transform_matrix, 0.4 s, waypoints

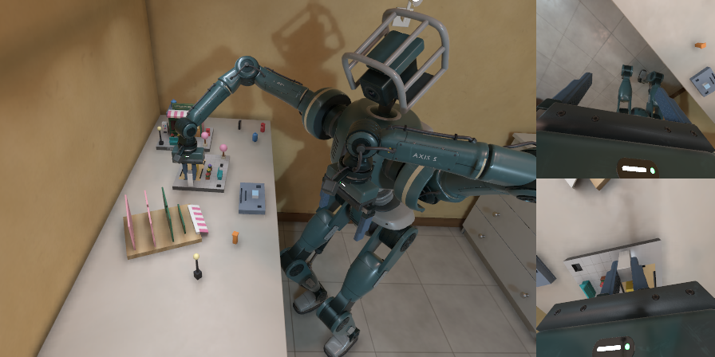R 488 -427 840, -1 0 -100, 85 -53 -1, 19. L 359 211 1110, 0 0 -100, 0 -100 0, 110. Base. Camera 822 569 1624, -46 -65 -60, -85 53 7
right matrix: 0.527 0.850 -0.007 0.488 0.850 -0.527 0.005 -0.427 0.000 -0.009 -1.000 0.840; gripper: 0.019
left matrix: 1.000 0.001 0.001 0.359 0.001 -1.000 0.000 0.211 0.001 0.000 -1.000 1.110; gripper: 0.110
base: 0.000 0.000 0.000

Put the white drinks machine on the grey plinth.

right matrix: 0.527 0.850 -0.008 0.488 0.850 -0.527 0.003 -0.427 -0.001 -0.009 -1.000 0.831; gripper: 0.012
